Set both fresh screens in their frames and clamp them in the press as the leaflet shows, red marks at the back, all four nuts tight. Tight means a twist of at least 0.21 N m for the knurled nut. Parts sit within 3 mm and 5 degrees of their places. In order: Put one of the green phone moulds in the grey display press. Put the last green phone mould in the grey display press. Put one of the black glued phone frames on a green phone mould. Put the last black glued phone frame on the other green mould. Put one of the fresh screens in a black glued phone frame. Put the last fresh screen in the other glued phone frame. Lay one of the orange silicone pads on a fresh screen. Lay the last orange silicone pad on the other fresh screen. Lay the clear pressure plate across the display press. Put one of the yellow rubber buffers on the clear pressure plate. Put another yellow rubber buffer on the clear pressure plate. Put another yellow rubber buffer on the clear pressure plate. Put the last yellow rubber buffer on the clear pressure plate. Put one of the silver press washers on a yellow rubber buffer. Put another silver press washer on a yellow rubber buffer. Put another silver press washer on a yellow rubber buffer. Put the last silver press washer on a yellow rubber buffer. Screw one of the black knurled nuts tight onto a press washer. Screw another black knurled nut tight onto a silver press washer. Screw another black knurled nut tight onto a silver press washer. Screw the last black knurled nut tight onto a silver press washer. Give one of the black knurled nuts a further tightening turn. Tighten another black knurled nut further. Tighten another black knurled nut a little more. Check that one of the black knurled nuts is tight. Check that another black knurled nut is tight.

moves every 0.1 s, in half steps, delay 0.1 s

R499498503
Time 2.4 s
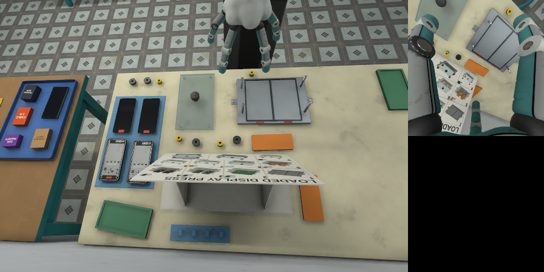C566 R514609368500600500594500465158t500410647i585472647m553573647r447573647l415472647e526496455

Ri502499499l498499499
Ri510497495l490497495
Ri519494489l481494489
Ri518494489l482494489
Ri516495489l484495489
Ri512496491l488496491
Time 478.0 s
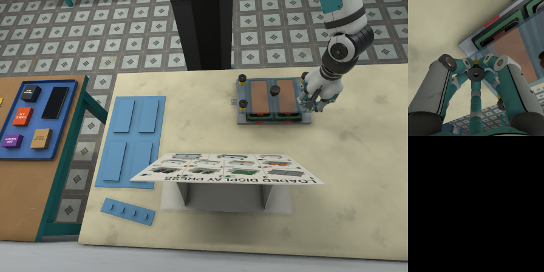C566 R573664356500600499520501598025t500480648i520492648m513517647r488517648l480494648e524535417

R499498503500604500500t500525484i467512475m480474477r520473476l533509476
R499496503500604500500i468513475
R499496503499604498500i469513476
R499496503499604498500i470514477l532507477
R499496503500604500500
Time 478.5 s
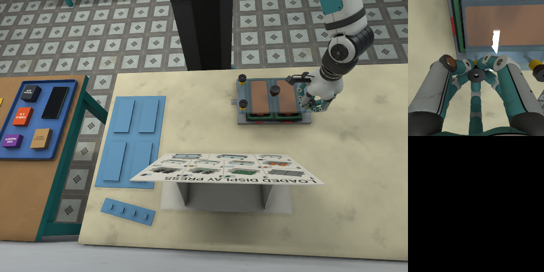C566 R573664356500600499593500537022t500482646i517492646m512515646r488515646l482495646e524535417

R499496503500604500500
R499496503499604498500
R499496503499604498500i470515477l532506477
R499496503500606500500
R501496502500606500500
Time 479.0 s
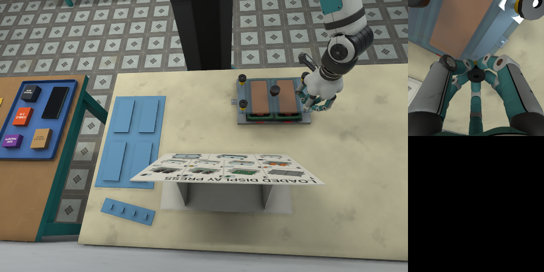C566 R573664356499600500577501436022t500482646i517492646m512515646r489516646l482496646e524535417

R499496503500604500500i471516477l532504477
R498496501499604498500
R498496501499596498500
R498496501500566500500
R500496500500536500500i471517476m479476477r518473477l533503477
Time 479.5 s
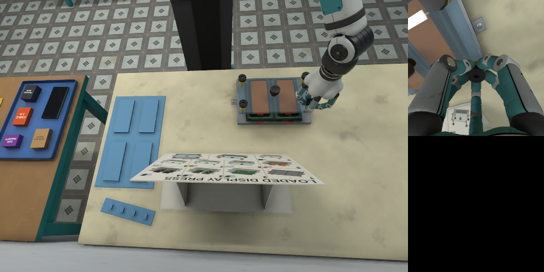C566 R573664356499600501502501400022t500482646i518492646m512515646r489516646l482496646e524535417

hold
R498496501499504498500
hold
hold
Ri471518477r520474477
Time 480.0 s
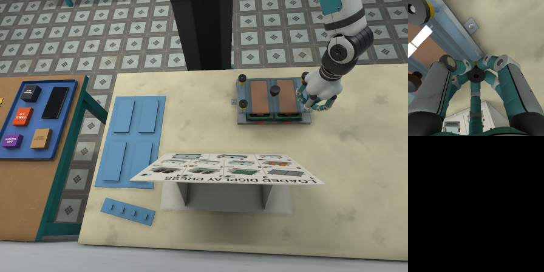C566 R573664356500600500496500400022t500482646i518493646m511516646r488515646l482495646e524535417

hold
R498496501500510500500
R498496501500548500500
R498496501500582500500
R498496501500596500500
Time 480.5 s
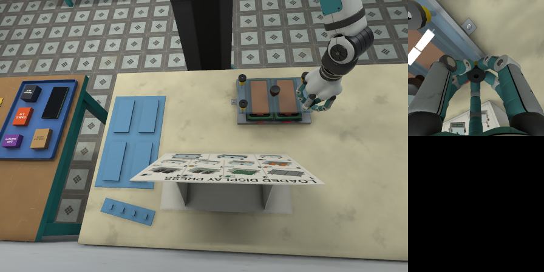C566 R573664356500600501472501404022t500482646i518493646m511516646r488515646l482494646e524535417

R498496501498594501500
R498496501498568501500
R498496501500538500500
R498496501500518500500i471520476m478476477l533501476
Rl534499477
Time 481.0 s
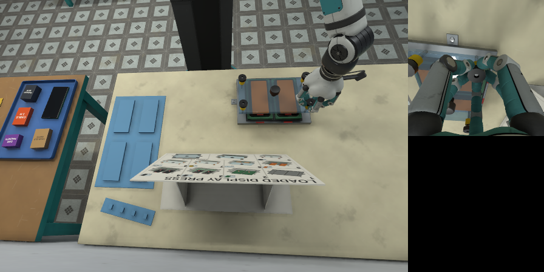C566 R573664356500600501423500437022t500482646i518491647m513514646r490517646l482497646e524535417

hold
Ri472522475m476478477r516472477l534498476
R498496501500510500500
R498496501500548500500m475478477l534497476
R497496499500584500500
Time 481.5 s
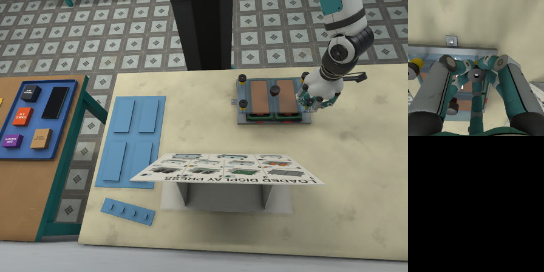C566 R573664356500600501410500457022t500482646i519497646m516512646r493518646l484493645e524535417

R497496499499598498500i470515476m472480477r513471478l534496477
R496496500500596500500i471516477m470482477r510468478l528506480
R495496503501570502500i474519478m468484477r506465478l528509480
R493494508501540502500t501520487i480520481m471486479r505463477l520519484
R492494511500520500500t501519488i484521484m472488480r504461476l520522482
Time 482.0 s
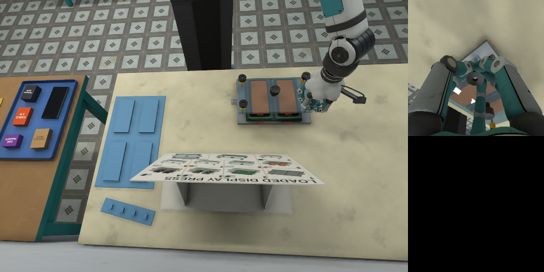C566 R574665355500600500401500515020t500485645i511493644m515507644r498523645l491486642e524536416

Rt500520486i486521485r502460476
R490494512i486522485m471490480r501458475l522516481
Ri477511481m479483481r510466478l521519482
hold
R491494514501508502500t500520487
R490494512501532502500i478512481
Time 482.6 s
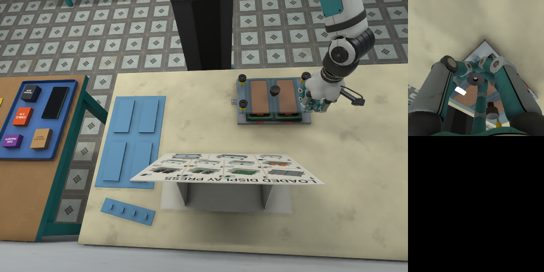C566 R574665355501600500402501520020t500485645i510492643m515504643r499523645l490487643e524535417

R490494512500552500500m478486482
R490494512500546500500
R490494512501528502500
R490494512501514502500
hold
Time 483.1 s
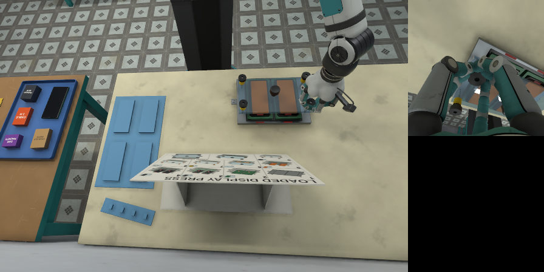C566 R574665355501600499413501550020t500487644i509490643m516501642r506523643l490490643e524535417

Rm478490484r502467481l521515482
Rt500518488
Ri479513482r501467482l521515483
Rt500513492i484509488m484492489r505476486l516510489
R490492512t500504498i495503497m495498497r501493497l505503497
Rt500499500i501500500m500501500r499500500l499500500
R490490512r499500500
R491488509t500501499m499502500r498501500
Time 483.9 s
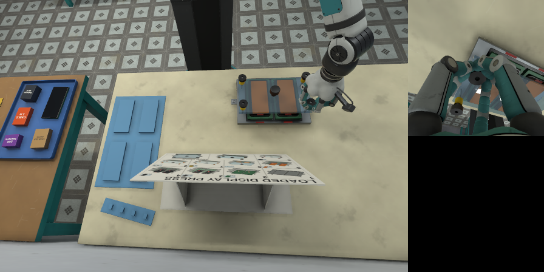C566 R574664355501600499414501551024t500483646i512488645m519501642r506524643l488488644e524535417

R493484508501496502500t500501498i499502498l500502499
R495480507501490502500t500500498i501501498m499503499r497503500l498502499
R495474507501478502500t500494499i507501499m500511501r490503502l492502500
R497474506501462502500t500488500i514500501m501517503r486504503l485502502
R499484503500434500500t500489502i514501503m501517505r487503503
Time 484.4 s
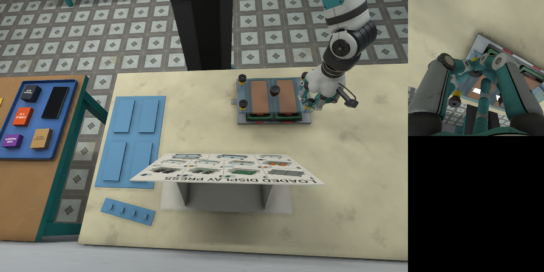C566 R573659356500600500407500536032t500476645i519489644m518511643r497527644l480489644e523532419

R498494501500410500500m500512503r489500502l492501502
R498498501500398500500m500507502r491497501l497501501
R499498503500396500500r493497501
R497498504500396500500
R496498502500396500500m500501500
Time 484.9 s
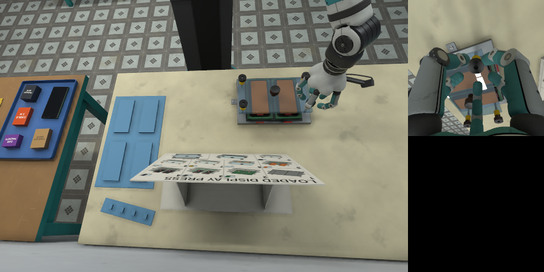C566 R573658356500600500410500456044t500470647i528490646m518523646r484525647l472490646e523532419

R498496501500396500500r499500500
R498496501500398500500
R499498503500398500500
R497498504500396500500
R497498504500396500500
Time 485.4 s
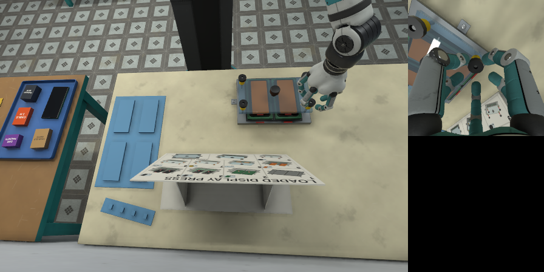C566 R573658356500600500487500401045t500470647i528490646m518524646r482525647l471490646e523532419

R498498501500396500500
R498498501500396500500
R498496501500398500500
R497496504500398500500
R497498504500396500500
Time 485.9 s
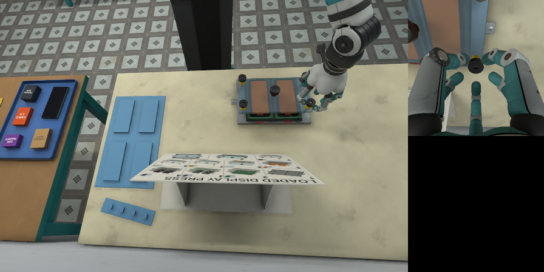C566 R573658356500600500581500441045t500470647i528490646m518524646r482525647l471490646e523532419

R499498503500396500500
R498498501500396500500
R498498501500396500500
R496498502500398500500
R497496504500398500500
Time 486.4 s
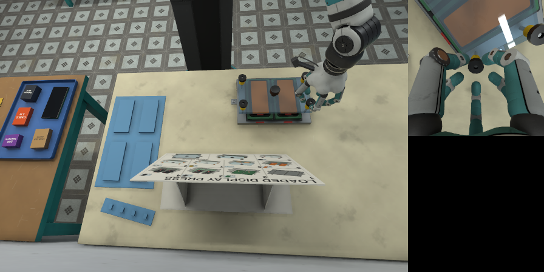C566 R573658356500600500597500526045t500470647i528490646m518524646r482525647l471490646e523532418

R499496503499396498500
R499498503499396498500
R496498502498396501500
R498498501498396501500
R498496501500398500500
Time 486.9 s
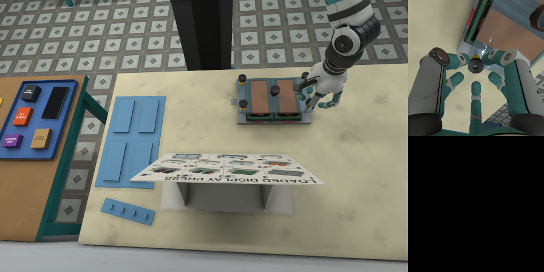C566 R573658356500600500532500595045t500470647i528490646m518524646r482525647l471490646e523532419

R498496501500398500500
R496498502500406500500
R497498504500444500500
R499498503499482498500
hold
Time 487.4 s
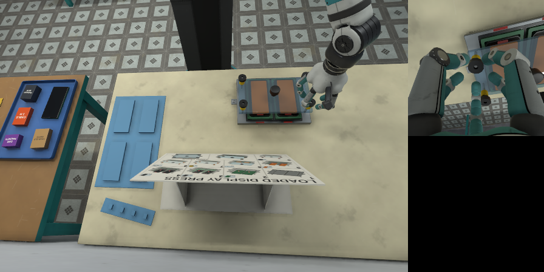C566 R573658356500600500460500592045t500470647i528490646m518524646r482525647l471490646e523532419

R496498502500500500500
hold
R496494502
R486486503500504500500
R470478503500506500500
R447478503500510500500
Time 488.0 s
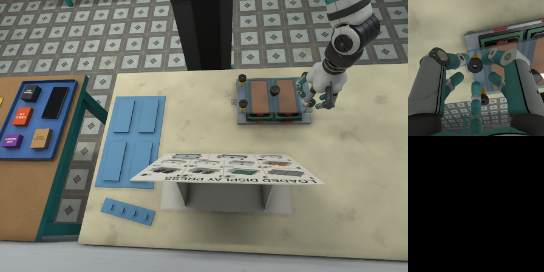C566 R571657356500600500461500592045t500470647i528490646m518524646r482525647l471490646e521529419

R426482505500512500500
R410486505500516500500
R401490505500518500500
R395496506500518500500
R396500505500518500500
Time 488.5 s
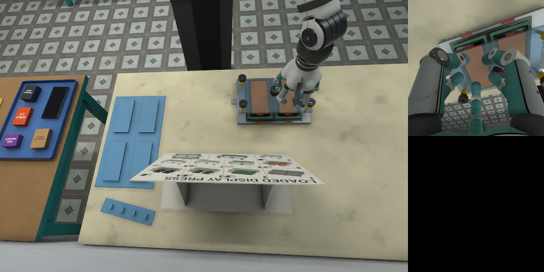C566 R549653357501600500474500597045t500470647i528490646m518524646r482525647l471490646e509520421

R399504506500518500500
R404510506501516502500
R414516505501514502500
R429522504500512500500
R447528503498510501500
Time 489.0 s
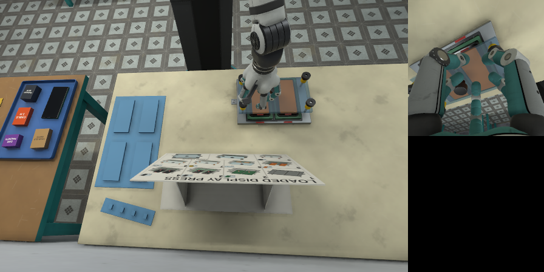C566 R524657358501600500490500599045t500470647i528490646m518524646r482525647l471490646e498517419

R465530503498506501500
R481528503
R490522503501502502500
R496510502
hold
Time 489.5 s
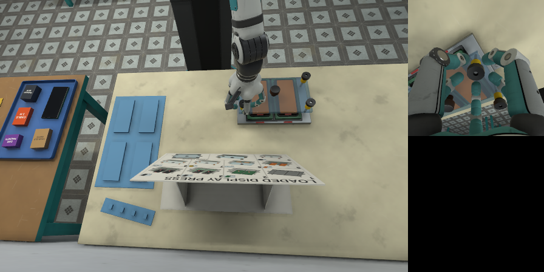C566 R517664358500600500494500600045t500470647i528490646m518524646r482525647l471490646e497520416

hold
Ri501501500r500499500l499500500
Rt500504500i497502500m497498500r502496500l503501500
R498496501499504498500t500508500i494503500m495495500r504494500l506502500
R498496501499522498500t500510500i491503500m494492500r506492500l509503500
R498496501500544500500t500511500i489503500m493491500r507491500l511504500
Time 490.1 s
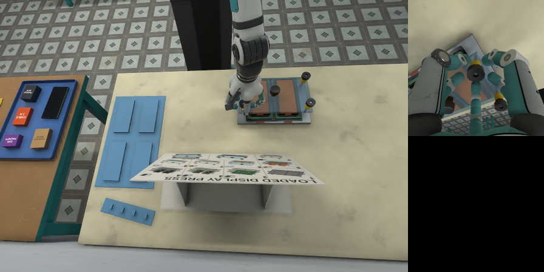C566 R517664358500600500498500600036t500475647i525492646m515522647r485521647l475491646e497519416

R499498503500572500500t500505500i495501500m497496500r504495500l509503500
R499498503500594500500t500500499i499500500m497496500r501499499l505502500
R499500503500602500500t500509495i488504494m493490494r507489493l510503495
R499500503500602500500t500519489i476509485m485481485r514479484l521506485
R499500503500604500500t500526484i467512476m479474476r520472476l531509476
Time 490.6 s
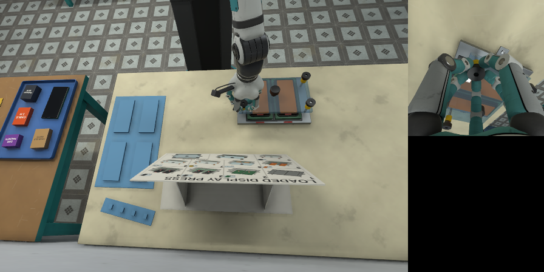C566 R517664358500600499568500573024t500480647i520493647m512515647r489516647l481494647e497519416

R499498503500604500500
R499498503500604500500
R499498503500604500500i470513477
R499496503500604500500l530507478
R499496503499604498500
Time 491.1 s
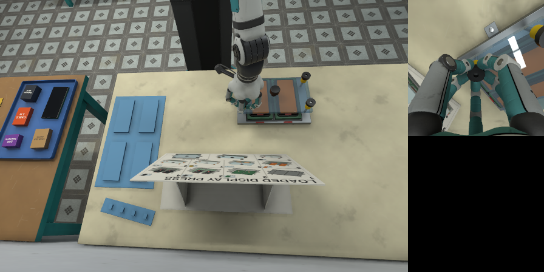C566 R517664358499600500599501484022t500482646i518492646m511515646r488515646l482495646e498520416

R499498503499604498500
R498498501500604500500
R498496501500604500500
R499496503500604500500
R498498501500604500500
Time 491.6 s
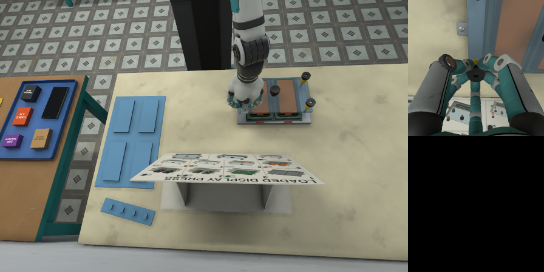C566 R517664358499600500541500409022t500482646i518493646m511515646r488515646l482495646e498520416

R498498501499604498500i471513477m481474477r522475477l531506477
R498496501499604498500
R498496501500604500500
R499498503500604500500
R499498503500604500500
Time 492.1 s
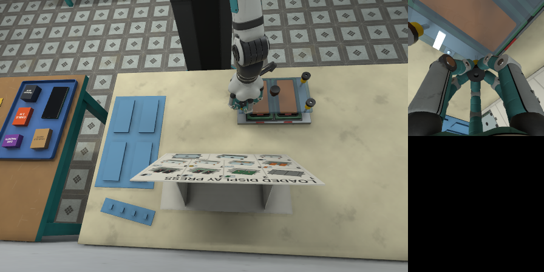C566 R517664358500600501447500415022t500482646i518493646m511515646r488515646l482494646e498520416

R498496501500604500500
R498496501500604500500
R498498501500604500500i471514477
R498498501500604500500
R499496503498604501500
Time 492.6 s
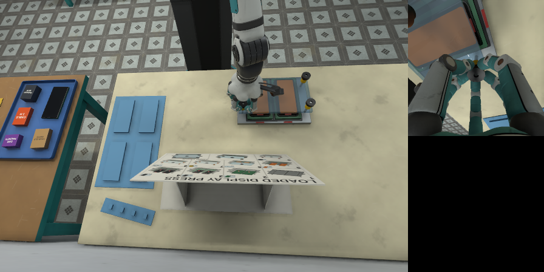C566 R517664358500600501400500507022t500482646i518493646m511515646r488515646l482494646e497520415

R499498503498604501500
R498498501500602500500
R496496502499580498500t500523485i471515477m481473476l531505477
R497496504500548500500
R499498503500524500500t500523486i471515478m481474477r522476479l531505478
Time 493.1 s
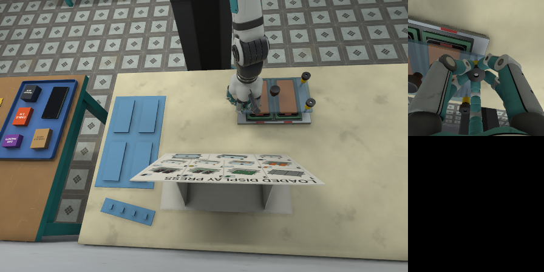C566 R517664358500600500432500574022t500482646i518493646m511515646r488515646l482494646e497520416

Rt500517490i479513485m486480484r518483486l523502485
Rt500517491m486480485l523502486
hold
Rt500515492i480510487m487481487r515484488l521503488
R496498502500498500500t500507497i490505495m494491495r508493495l510501495
R496498502500496500500t500500499i499500500m499500500r500500501l500501500
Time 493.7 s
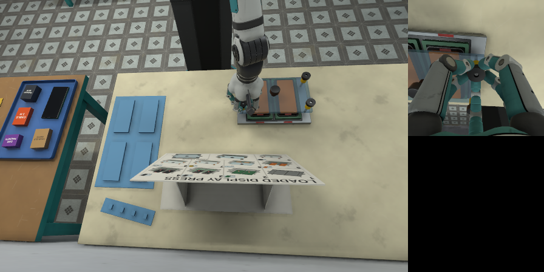C566 R517664358500600500437500578023t500481647i519494646m511516647r488516647l482494646e497520416

R499498503500494500500t500499500i501500500m500501500r500501500l499500500
R499498503500492500500m501500500
R499498503500480500500t500500499i500500499m501500499r500501499l500500499
R496498502500460500500t500499499i501500499m501501499r500502499l499499499
R496498502499436498500t500494499i505498499m503504499r497505499l495498499
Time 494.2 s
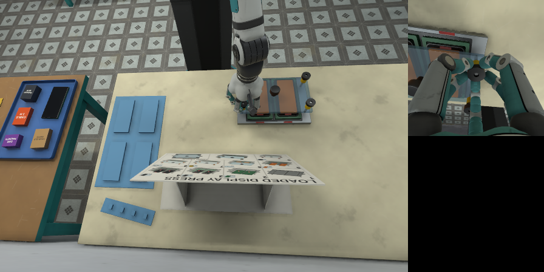C566 R517664358500600500424500565028t500479646i521493646m513518647r486517647l480493646e497520416

R498498501499414498500t500493500i506498500m504504500r497506500l494498501
R499498503500402500500i504499500m503503500r498504500l495499501
R499498503500398500500t500498501
R498498501500396500500
R498498501500398500500t500501500
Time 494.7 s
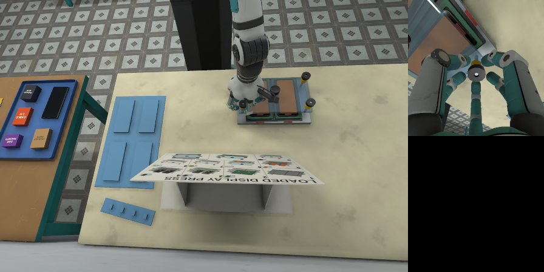C566 R518664358500600500400500491039t500472647i526492646m516522646r484522647l474492646e497520416

R498498501500398500500
R496498502500398500500r500499500
R497498504500398500500
R499498503500398500500
R498498501500398500500
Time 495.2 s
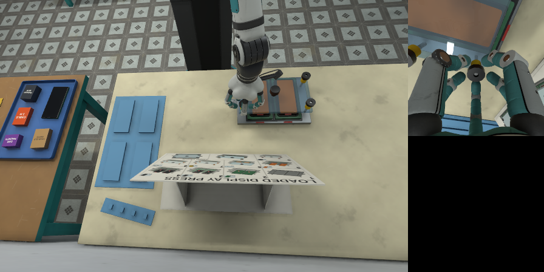C566 R517664358499600500460500408038t500473647i526492646m516522646r484522647l474492647e498520416

R498498501500398500500
R498498501500398500500
R499498503500398500500
R499498503500398500500
R496498502500398500500
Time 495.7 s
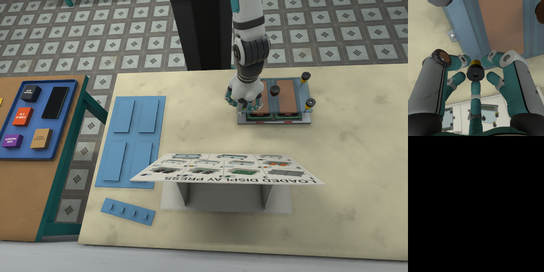C566 R518664358499600500553500415038t500473647i526492646m516522646r484522647l474492647e498520416

R496498502500398500500
R498498501500398500500
R499498503500398500500
R499498503500398500500
R499498503500400500500
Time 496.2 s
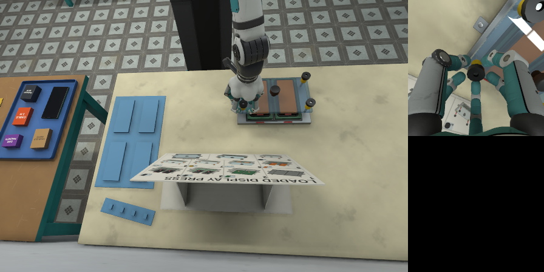C566 R517664358500600500600500495038t500473647i526492646m516522646r484522647l474492647e498520416

R498498501500428500500
R496498502500470500500
R496498502500494500500
hold
R499498503l501500500
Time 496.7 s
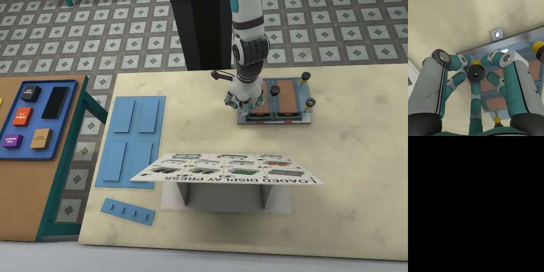C566 R517664358500600500596500528038t500473647i526492646m516522646r484522647l474492647e497520416

Rt500504500i497501500m498497500r503497500l504501500
Rt500508500i494502500m496495500r505494500l507502500
Rt500510500i491503500m494492500r506492500l510503500
Rt500505500i491503500m497496500r503496500l505502500
Rt500499499i496501500r500499499l501500499
Rt500508496i492502496m494492495r506491495l510503495
